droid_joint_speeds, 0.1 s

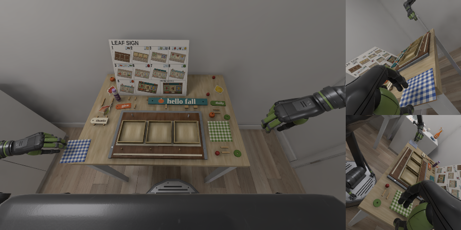R joints 101 93 -104 111 123 -77 -75, 313 -362 994, -1 -2 -100, 3 100 -2, 28, tips 15 25 124, 24 68 125, 7 68 125, -10 40 66, -21 39 60. L joints 3 76 -38 50 163 -88 -130, 296 510 834, 20 -45 -87, -31 81 -49, 35, tips 15 -22 124, 24 -72 125, 6 -73 125, -10 -40 66, -21 -39 59. Torso joints 450. Base. Head 0 56. Camera 92 0 1407, 56 0 -83, 0 -100 0

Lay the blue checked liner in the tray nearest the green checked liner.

[0.02, 0.00, 0.02, 0.00, 0.01, -0.03, 0.02, 0.71, 0.000, 0.000, 0.000, 0.000, 0.000, 0.000, 0.000, 0.000, 0.000, 0.000, 0.000, 0.000, 0.000, 0.000, 0.000, 0.17, -0.45, 0.33, -0.84, -0.10, -0.56, 0.20, 0.64, 0.000, 0.027, 0.000, 0.000, -0.028, -0.002, 0.000, 0.000, 0.000, 0.001, -0.002, 0.018, 0.000, 0.000, 0.000, -0.012, 0.000, 0.000, 0.00, 0.00, 0.00]
